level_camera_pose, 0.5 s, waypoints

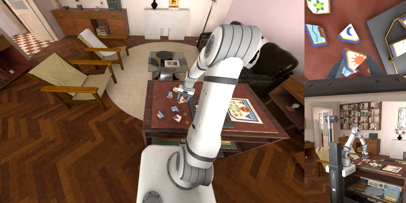R 243 624 518, 0 100 1, 91 1 -41, 57. Base. Head 3 52. Camera 1530, 0 78 62, 100 0 0
R561656380500600501591501459057 B500500500 E500500

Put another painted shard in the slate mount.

R591658378500600500572500430054
